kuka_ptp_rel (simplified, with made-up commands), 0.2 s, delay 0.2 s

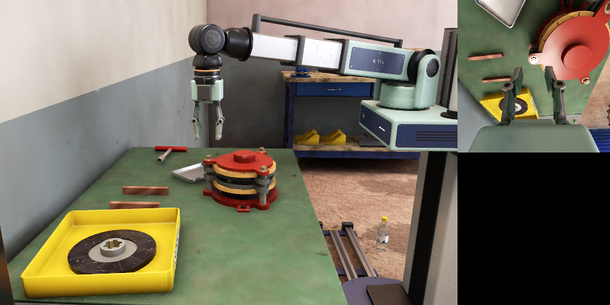R joints -30 97 122 122 0 -97 124, 653 354 165, 0 0 -100, -100 7 0, 40. Torso joints 665. Base. Camera 545 1320 401, 6 -96 -28, -100 -6 0

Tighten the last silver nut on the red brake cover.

PTP_REL {A1 0.00, A2 0.60, A3 0.6, A4 0.6, A5 0.00, A6 -0.60, A7 0.00}
